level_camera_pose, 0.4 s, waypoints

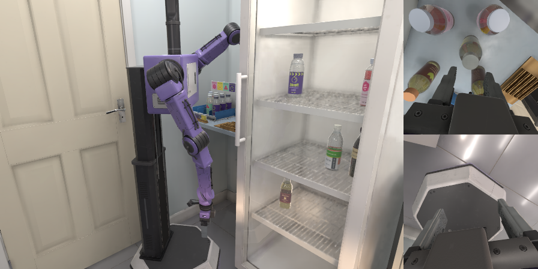R 5 872 1130, 0 100 0, -18 0 -98, 94. L 392 262 1662, -1 100 0, -47 0 -88, 50. Base. Camera 1341, -1 30 95, 100 2 0
R501718532500600500482500402094 L598565666499600500453500412050 B500500500

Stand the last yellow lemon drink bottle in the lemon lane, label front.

L603566664500600500447500415050
